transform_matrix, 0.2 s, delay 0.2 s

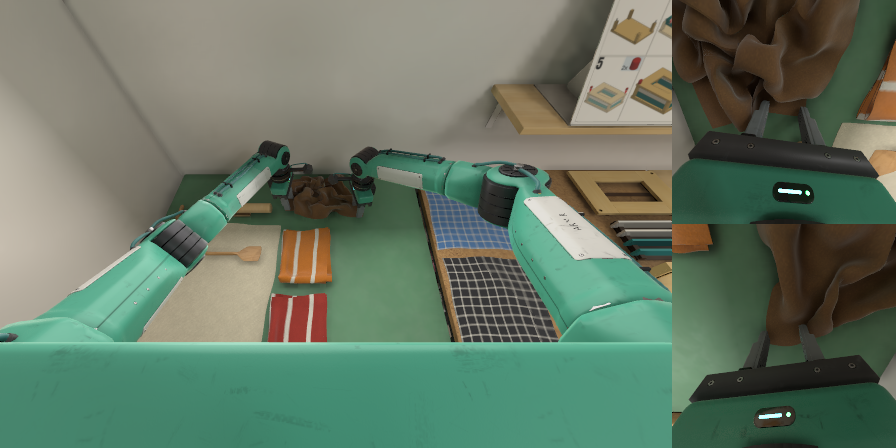R 686 -74 797, -1 5 -100, 98 22 0, 44. L 720 170 796, -1 -5 -100, -100 10 0, 44. Base. Head 0 55. Camera 129 0 1507, 57 0 -82, 0 -100 0
right matrix: -0.219 0.976 -0.009 0.686 0.975 0.219 0.048 -0.074 0.048 0.002 -0.999 0.797; gripper: 0.044
left matrix: -0.096 -0.995 -0.010 0.720 -0.994 0.097 -0.052 0.170 0.052 0.004 -0.999 0.796; gripper: 0.044
base: 0.000 0.000 0.000
head: 0.000 0.961

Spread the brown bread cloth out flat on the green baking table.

right matrix: -0.219 0.976 -0.009 0.686 0.975 0.219 0.048 -0.074 0.048 0.002 -0.999 0.791
left matrix: -0.096 -0.995 -0.010 0.719 -0.994 0.097 -0.052 0.170 0.052 0.005 -0.999 0.791
